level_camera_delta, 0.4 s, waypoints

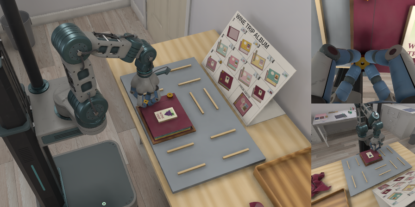R -46 1039 948, 0 100 0, -37 0 -93, 17, tips 0 -19 156, 17 0 156, 0 17 157, -19 0 157. Base. Camera 1111, 0 74 67, 100 0 0

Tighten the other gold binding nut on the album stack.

R500499500501551500485t501515492i476500486m503475485r526500485 B500500500
